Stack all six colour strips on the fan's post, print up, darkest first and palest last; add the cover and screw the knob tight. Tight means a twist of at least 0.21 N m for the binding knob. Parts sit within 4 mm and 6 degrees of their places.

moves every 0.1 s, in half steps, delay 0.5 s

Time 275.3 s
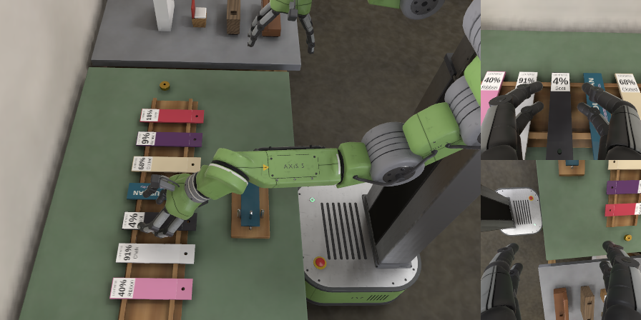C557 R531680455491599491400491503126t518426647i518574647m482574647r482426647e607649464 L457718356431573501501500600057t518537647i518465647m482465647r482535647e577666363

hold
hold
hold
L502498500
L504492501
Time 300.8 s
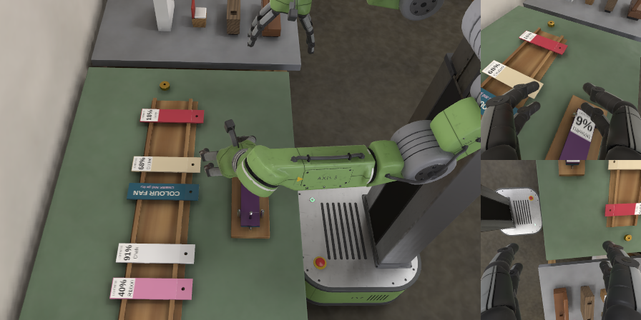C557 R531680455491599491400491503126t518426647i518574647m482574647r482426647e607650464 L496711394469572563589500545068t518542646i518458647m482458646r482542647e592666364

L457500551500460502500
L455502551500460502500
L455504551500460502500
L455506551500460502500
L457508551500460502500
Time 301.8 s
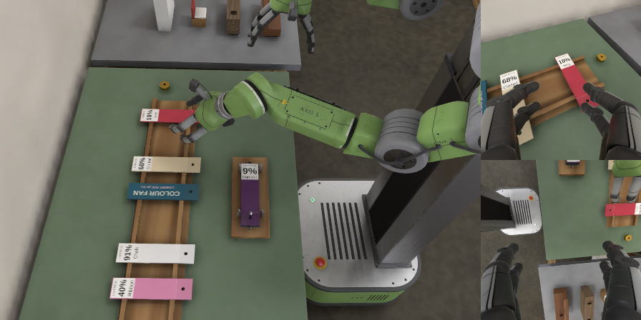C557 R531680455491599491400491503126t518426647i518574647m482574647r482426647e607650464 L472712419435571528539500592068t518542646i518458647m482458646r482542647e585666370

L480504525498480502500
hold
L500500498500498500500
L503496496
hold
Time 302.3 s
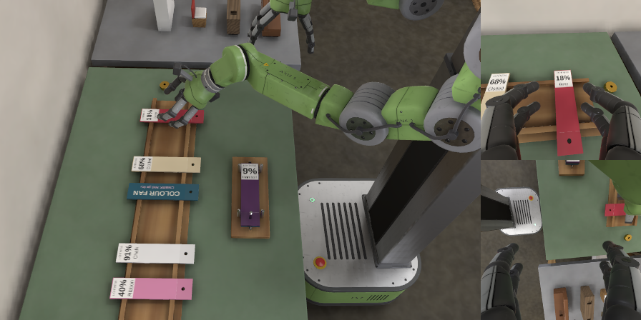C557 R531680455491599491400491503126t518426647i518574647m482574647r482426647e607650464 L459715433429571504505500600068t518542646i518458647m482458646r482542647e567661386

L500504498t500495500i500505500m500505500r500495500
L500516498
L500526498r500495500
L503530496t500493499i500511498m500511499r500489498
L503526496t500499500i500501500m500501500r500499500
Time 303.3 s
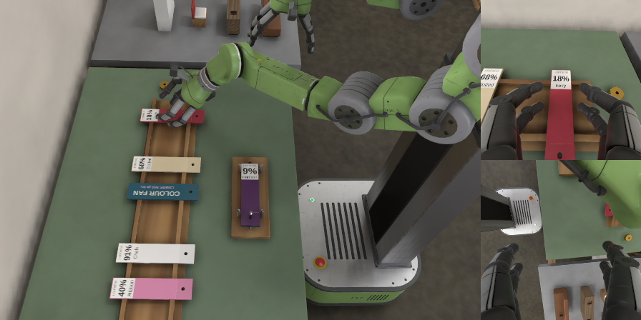C557 R531680455491599491400491503126t518426647i518574647m482574647r482426647e607650464 L458721434429570500501500600050t518534646i518468646m482467646r482533646e564661389

hold
hold
L500496498
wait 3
Lt500495500i500506500m500505500r500495500
Lt500489500i500511500m500511500r500489500
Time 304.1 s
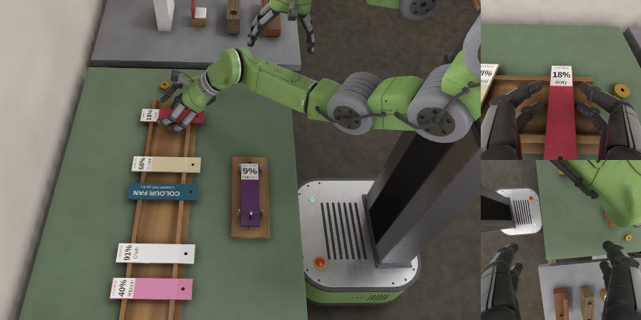C557 R531680455491599491400491503126t518426647i518574647m482574647r482426647e607650464 L458724434429570501501500600056t518536646i518464647m482464646r482536646e564661389

Lt500495499i500507499m500507499r500493499
Lt500484496i500524493m500524494r500476493
Lt500497500i500503500m500499500r500500501
Lt500492499i500511498m500514497r500486497
Lt500485494i500521491m500532488r500468488
Lt500480491i500529485m500537484r500463483
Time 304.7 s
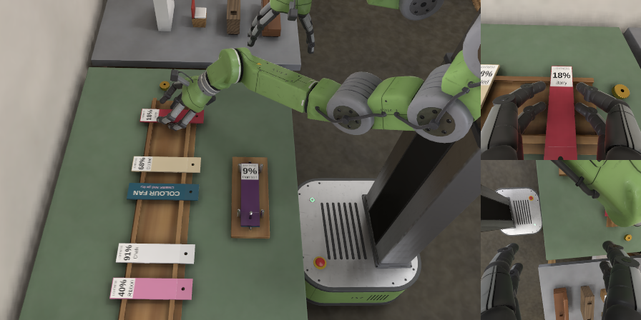C557 R531680455491599491400491503126t518426647i518574647m482574647r482426647e607650464 L458723434429570501501500600041t518528646i518472647m482471646r482529646e564661389

L502484498t500509503i500487504m500503501r500498500
L503460496r500498501
L510444488500508500500r500497501
L521438473500520500500m500505500
L532450457500530500500m500506499r500494499
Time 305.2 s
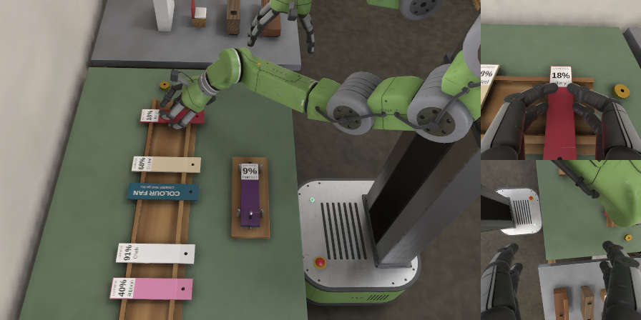C557 R531680455491599491400491503126t518426647i518574647m482574647r482426647e607650464 L458723433429570501501500600000t518509640i518498638m482473646r482527646e564661389

L539472450500534500500
L541492448500538500500m500507498r500493498
L539500448500540500500m500508498
L537500448500538500500r500492498
L539502448500538500500m500508498r500491498
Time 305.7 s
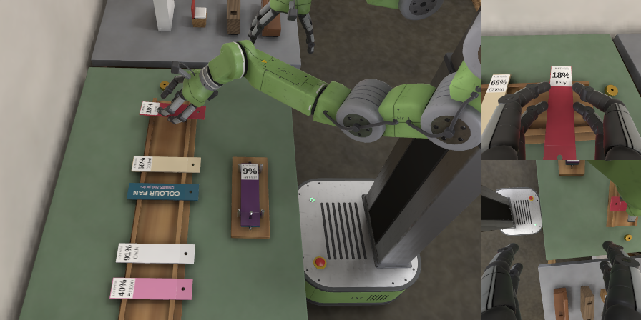C557 R531680455491599490400491503126t518426647i518574647m482574647r482426647e607650464 L462711429429570509513500599034t518525646i518475646m482472648r482528648e571662382

L541502450500538500500m500509498
L539500450502538500500r500490497
L539500448502538500500m500510498
L539502448500540500500r500489497
L539502450500540500500m500511497
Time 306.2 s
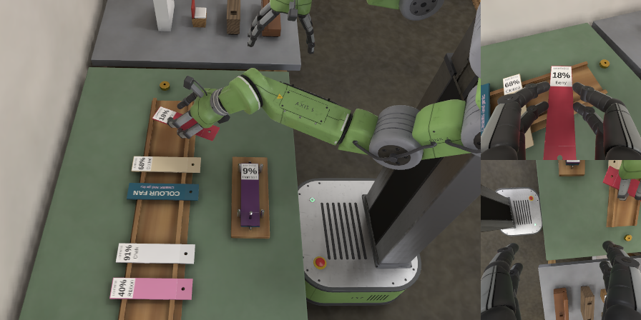C557 R531680455491599490400491503126t518426647i518574647m482574647r482426647e607650464 L471710417436570530542500591034t518525646i518475646m482472647r482528647e582665372

L539500450500540500500r500489497
L539502450500540498500m500512497r500488497
L539504450500540498500m500512497
L539502450498538498500m500513497r500487497
L539502450498538498500
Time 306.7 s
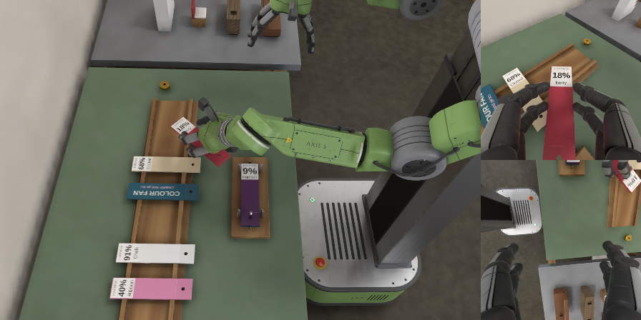C557 R531680455491599491400491503126t518426647i518574647m482574647r482426647e607650464 L481711405449570550570500571034t518525646i518475646m482472647r482528647e589666366

L539502450498540498500m500514496r500486497
L537502450500540498500
L537502450500540498500r500485496
L539502450498540498500m500515496
L534502455498534498500r500484496
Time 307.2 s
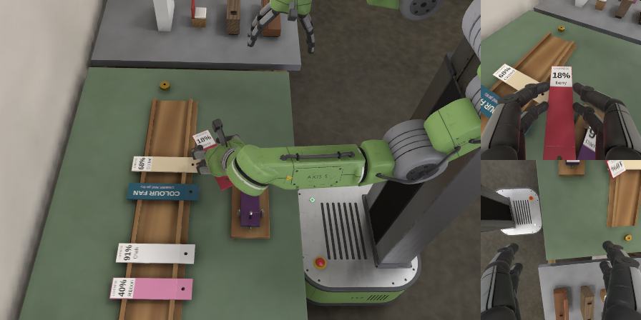C557 R531680455491599491400491503126t518426647i518574647m482574647r482426647e607650464 L492711391470570565591501541034t518525646i518475646m482472647r482528647e586665363

L526502466498526498500
L518502479498518498500m500516495r500483495
L512500490498510498500
Lm500517495r500482495
L504500499
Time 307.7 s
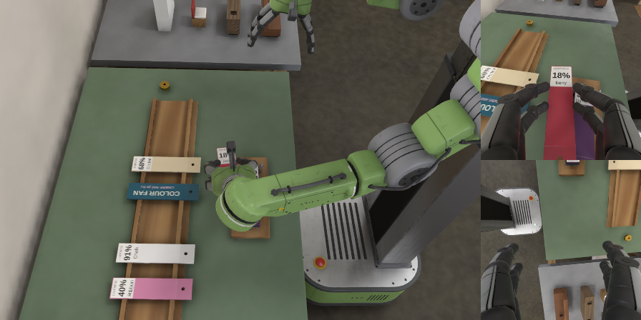C557 R531680455491599491400491503126t518426647i518574647m482574647r482426647e607650464 L501711380492570571599501511034t518525646i518475646m482473647r482528647e580662359

L502500498500502500500
Lm500518495r500481495
hold
Lr500480494
L510498504m500519494
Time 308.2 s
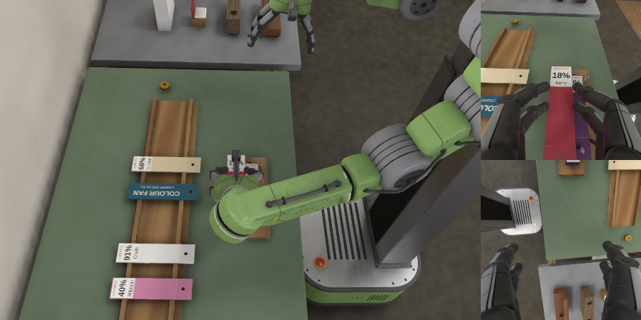C557 R531680455491599491400491503126t518426647i518574647m482574647r482426647e607650464 L504712376500570571600500500034t518525646i518475646m482473647r482528647e576661357

L526500504r500479494
L539500507
L543500507500498500500m500520494
L534502506r500478494
L518508503m500521494
L504510501r500478493
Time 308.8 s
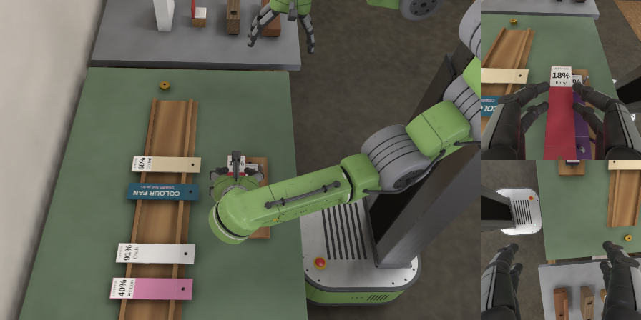C557 R531680455491599491400491503126t518426647i518574647m482574647r482426647e607650464 L504712375501570571600500499034t518525646i518475646m482473647r482527647e576661357

L500510500r500477493
L500508500m500522493
L500504502
L500502502r500477492
L502502498m500523493r500476492
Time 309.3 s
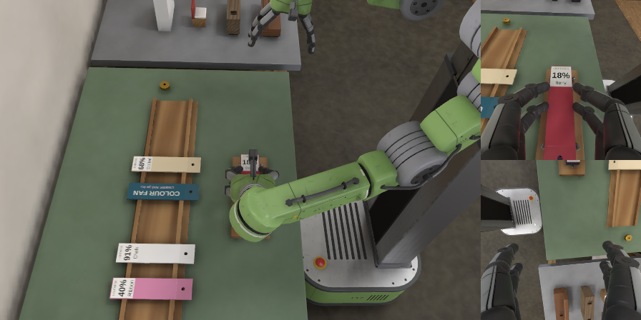C557 R531680455491599491400491503126t518426647i518574647m482574647r482426647e607650464 L512713377500570571600500500034t518525646i518475646m482473647r482527647e584661359

L505502497
L505502497
L504504501m500524492r500475491
L503502505
L503504505m500525492
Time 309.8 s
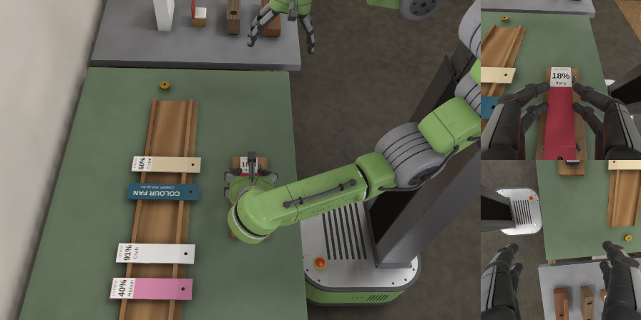C557 R531680455491599491400491503126t518426647i518574647m482574647r482426647e607650464 L512715377500570571600500500034t518525646i518475646m482473647r482527647e583662359

L500504502r500475491
L498502500
Lm500526491r500474490
hold
Lm500526491
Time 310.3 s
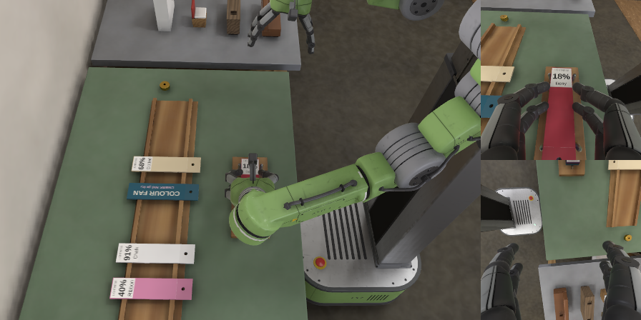C557 R531680455491599491400491503126t518426647i518574647m482574647r482426647e607650464 L512715376500570571600500500034t518525646i518475646m482473647r482527647e584662359

Lm500527491r500473490
L500506500
L500516500
L502524500
L502528500m500526490r500472489
L502522498m500506498r500494498
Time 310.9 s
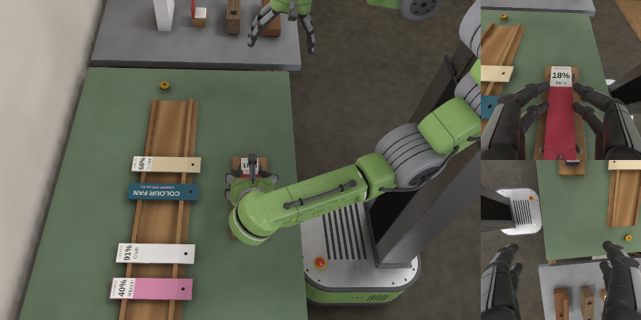C557 R531680455491599491400491503126t518426647i518574647m482574647r482426647e607650464 L512716377500570571600500500034t518525646i518475646m482473647r482527647e584663359

L502516498i500493502m500501500r500497499
L502512500i500489504m500498502r500499500
Li500486505m500496502r500502501
Li500484505m500494502r500504502
Li500482506m500492503r500506503
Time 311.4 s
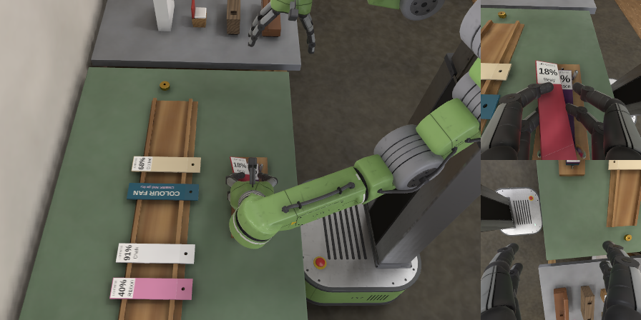C557 R531680455491599491400491503126t518426647i518574647m482574647r482426647e607650464 L512720377500569572600501500026t518525646i518483643m482490641r482513643e583664359

Li500481506m500491503r500509503
L500506500t500504501i500475506m500486504r500514504
L502500502t500509500i500467504m500479503r500523503
L500496502t500514500i500458501m500472501r500530502
L500496502t500516500i500454497m500470498r500527500
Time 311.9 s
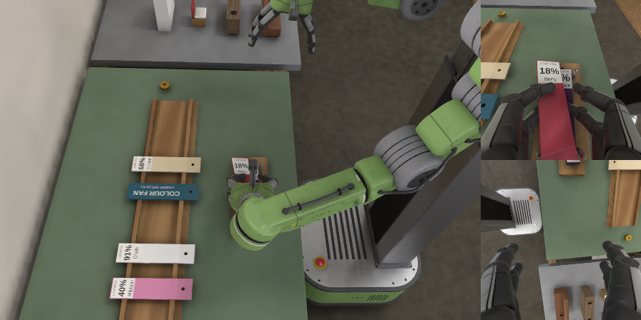C557 R531680455490599491400491503126t518426647i518574647m482574647r482426647e607650464 L512720376500569572600501500026t518525646i518484643m482486643r482513643e583664359

L500494502t500514500i500466494m500476497r500515499
Li500500499m500493500r500505500
Li500515502m500504501
Li500518503m500508501r500499500
hold
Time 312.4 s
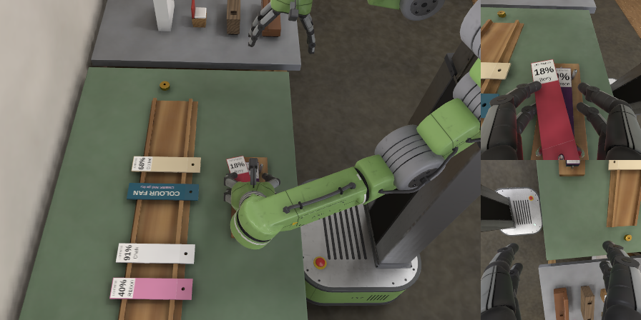C557 R531680455491599491400491503126t518426647i518574647m482574647r482426647e607650464 L512719376500570572600500500068t518536647i518453648m482460647r482540647e583664359

Li500505500
hold
hold
hold
hold
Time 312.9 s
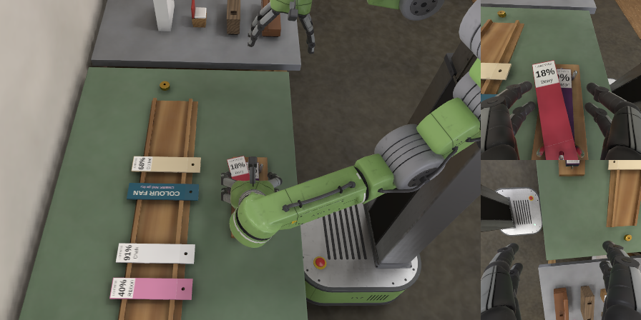C557 R531680455491599491400491503126t518426647i518574647m482574647r482426647e607650464 L512719377500570571600500500083t518548647i518449647m482450647r482549647e583663359

hold
L504500501
hold
L502500502
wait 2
L498498502500492500500
L491496505500484500500
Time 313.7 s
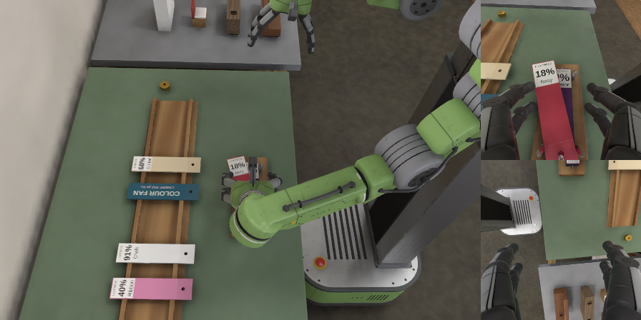C557 R531680455491599491400491503126t518426647i518574647m482574647r482426647e607650464 L513719377500570571600500500080t518548647i518452647m482451646r482548647e584663359

L484492509500476500500
L482492511500470500500
L484492509500472502500
L490494509500478502500
L495496505
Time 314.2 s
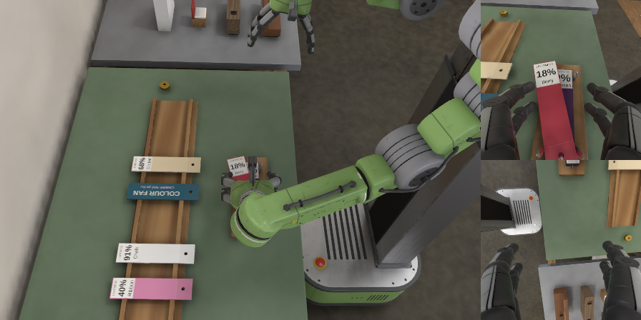C557 R531680455491599491400491503126t518426647i518574647m482574647r482426647e607650464 L511719377496570571600500505080t518548647i518452647m482451646r482548647e585664360

hold
hold
hold
Lt500497500i500506500m500506500r500494500
Lt500491500i500511500m500511500r500489500
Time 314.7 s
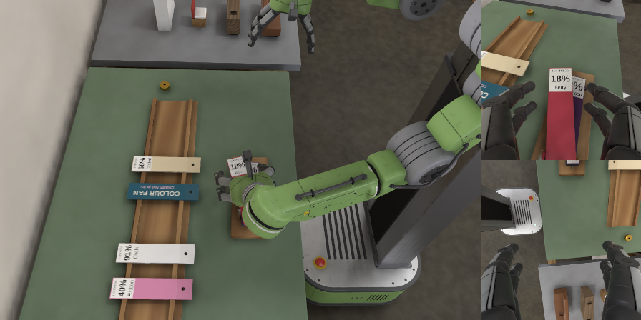C557 R531680455491599491400491503126t518426647i518574647m482574647r482426647e607650464 L507717379483570569597500525080t518548647i518452647m482451646r482548647e590664362

Lt500490500i500512500m500512500r500488500
Lt500492500i500512500m500512500r500488500
Lt500490500i500512500m500512500r500488500
Lt500488500i500506500m500510500r500490500
Lt500495500i500505500m500505500r500495500
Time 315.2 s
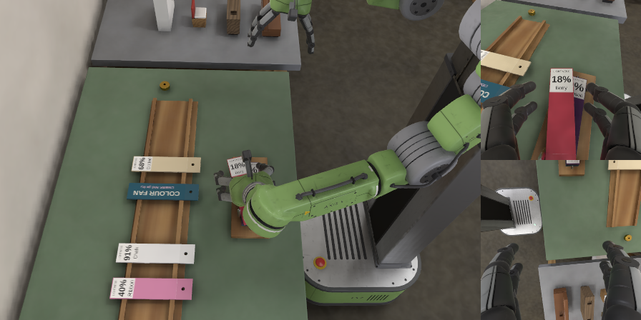C557 R531680455491599491400491503126t518426647i518574647m482574647r482426647e607650464 L507717379482570569597500525075t518546647i518455647m482454646r482545647e590665362

Lt500495500i500504500m500504500r500499500
Lt500495499i500510498m500510498r500490498
Lt500487496i500519494m500521494r500479494
Lt500484494i500524491m500527490r500471490
Lt500504501i500493502m500502500r500498500
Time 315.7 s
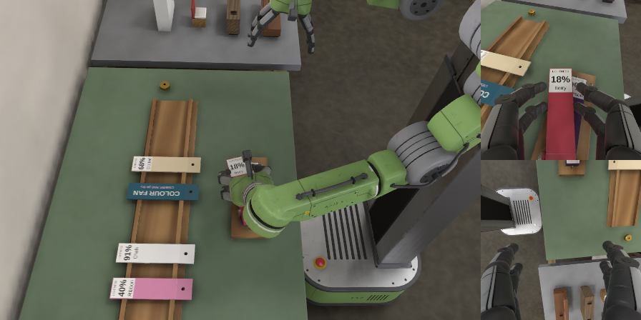C557 R531680455491599491400491503126t518426647i518574647m482574647r482426647e607650464 L507717379482570569597500525043t518529647i518470647m482471647r482529647e590665362

L504498501500502500500i500485505r500498500
L506498501500508500500
L512498502500514500500t500503501r500496499
L516498503500520500500m500504499
L518500503500524500500r500495499
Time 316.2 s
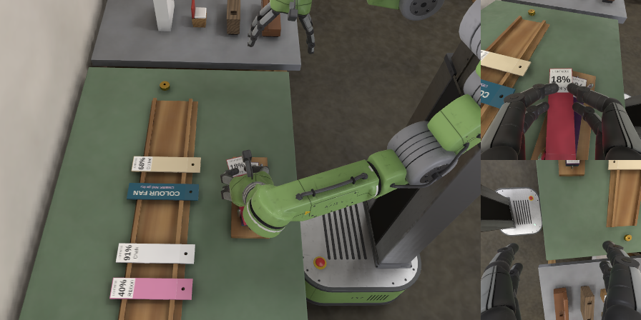C557 R531680455491599491400491503126t518426647i518574647m482574647r482426647e607650464 L507717379482570569597500525007t518514642i518492640m482473646r482527647e590665362

L516500503500526500500m500505499
L514500502500522500500m500506499r500495499
L512498502500516500500r500494499
hold
Lm500507499r500493499
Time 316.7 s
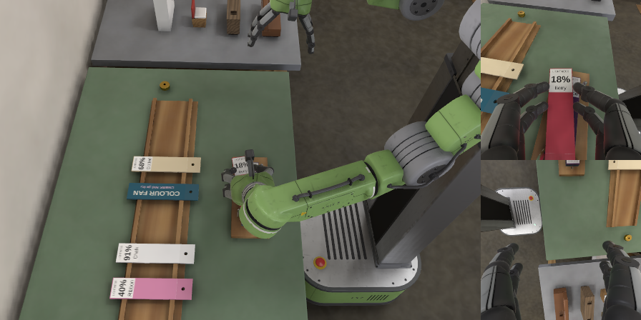C557 R531680455491599491400491503126t518426647i518574647m482574647r482426647e607650464 L510717380490570571599500514036t518526646i518474646m482471647r482528647e589664361

L502498500500502500500r500493498
hold
Lm500508498r500492498
hold
L502504500m500509498r500492498
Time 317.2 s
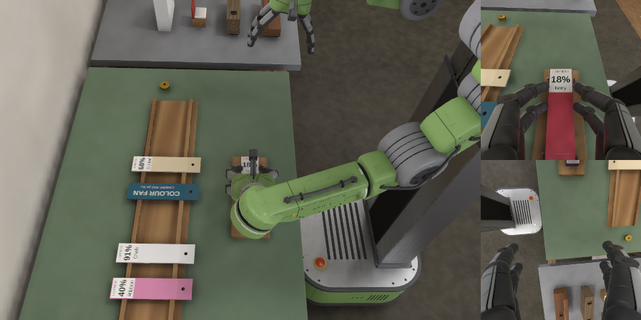C557 R531680455491599491400491503126t518426647i518574647m482574647r482426647e607650464 L512717380500570571600500500036t518526646i518474646m482472647r482528647e585663360

L502510500r500491498
L502516500m500509498
L504518501m500510498
L504514501r500490498
Lm500510497
Lm500511497
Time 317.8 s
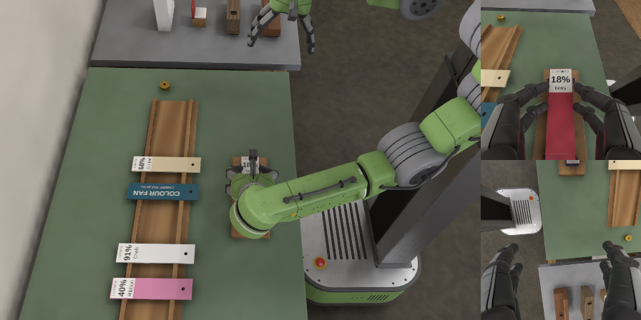C557 R531680455491599491400491503126t518426647i518574647m482574647r482426647e607650464 L513718380500570571600500499036t518526646i518474646m482472647r482528647e585663360

Lr500489498
Lt500501500i500499500m500510497r500490497
Lt500507500i500493500m500504498r500496498
Lt500512500i500488500m500497498r500503498
Lt500514500i500486500m500491499r500509499
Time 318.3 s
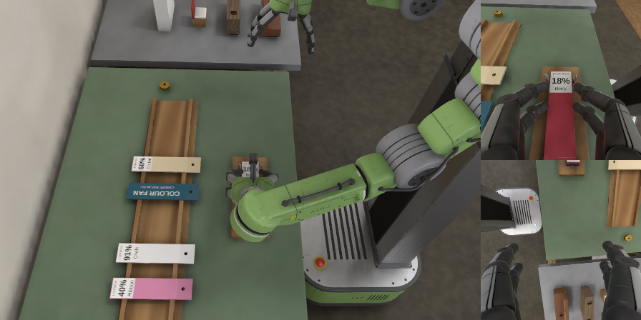C557 R531680455491599491400491503126t518426647i518574647m482574647r482426647e607650464 L513721380500570571600500499036t518526646i518474646m482472647r482528647e585664360

Lm500489500r500511500
Li500494500m500489501r500510501
Lr500507501
hold
hold
L500484500
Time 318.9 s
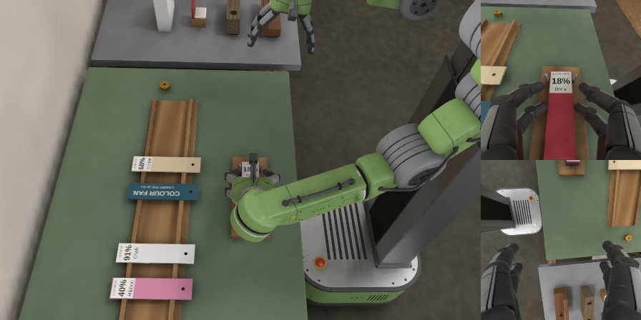C557 R531680455491599491400491503126t518426647i518574647m482574647r482426647e607650464 L513721380500570571600500499057t518537647i518464647m482469645r482531645e585664360

L500460500
L494448489500492500500
L482452473500480500500
L469468458500472498500
L460486450500466500500
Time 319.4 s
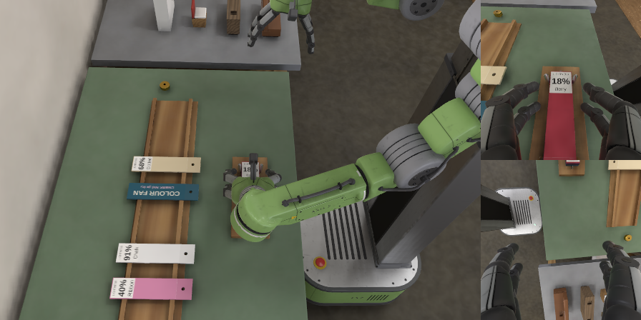C557 R531680455491599491400491503126t518426647i518574647m482574647r482426647e607650464 L513721380500570571600500499068t518542647i518458647m482459646r482542647e585664360

L457496446500462500500
L458500446500460500500
L458500446500460500500
L458500446498462502500
L457498446498462502500
